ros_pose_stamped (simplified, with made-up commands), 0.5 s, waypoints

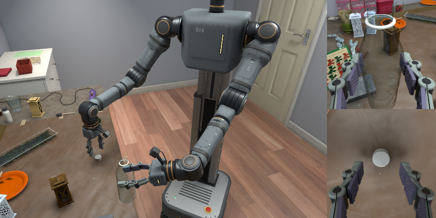R 465 -418 63, 0 0 -100, 100 -8 0, 55. L 656 -111 211, 33 -91 -26, -94 -35 0, 56. Camera 1093 231 807, -78 -36 -52, -42 91 0
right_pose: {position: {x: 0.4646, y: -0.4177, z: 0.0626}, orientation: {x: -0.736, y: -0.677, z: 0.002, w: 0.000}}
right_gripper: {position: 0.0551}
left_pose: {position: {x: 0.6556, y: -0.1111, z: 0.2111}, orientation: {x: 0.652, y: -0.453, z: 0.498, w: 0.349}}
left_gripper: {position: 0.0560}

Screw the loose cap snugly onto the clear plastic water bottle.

right_pose: {position: {x: 0.4634, y: -0.4180, z: 0.0225}, orientation: {x: -0.737, y: -0.676, z: 0.000, w: 0.000}}
left_pose: {position: {x: 0.6554, y: -0.1113, z: 0.2112}, orientation: {x: 0.652, y: -0.453, z: 0.498, w: 0.348}}
left_gripper: {position: 0.0530}
